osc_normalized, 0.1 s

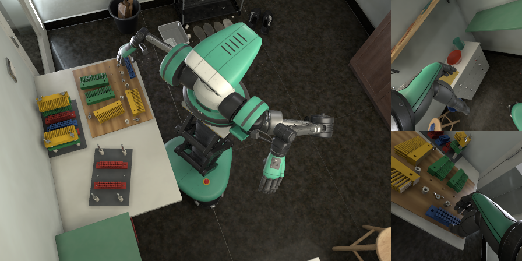R 10 -599 74, 0 0 -100, 89 -46 0, 40, tips 15 19 124, 21 74 125, 4 74 125, -12 74 122, -27 76 110. L 197 401 482, 1 0 -100, -87 -50 -1, 96, tips 15 12 123, 21 -106 124, 4 -106 125, -13 -107 122, -28 -104 102. Base. Camera 727 388 1766, -35 -22 -91, -65 75 7

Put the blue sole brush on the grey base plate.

[0.000, 0.001, -0.017, 0.006, -0.003, 0.000, 0.17, 0.000, 0.000, 0.000, 0.000, 0.000, 0.000, 0.000, 0.000, 0.000, 0.000, 0.000, 0.000, 0.000, 0.000, 0.000, 0.000, 0.000, 0.000, 0.000, 0.000, 0.000, -1.00, 0.000, 0.000, 0.000, 0.000, 0.000, 0.000, 0.000, 0.000, 0.000, 0.000, 0.000, 0.000, 0.000, 0.000, 0.000, 0.000, 0.000, 0.000]
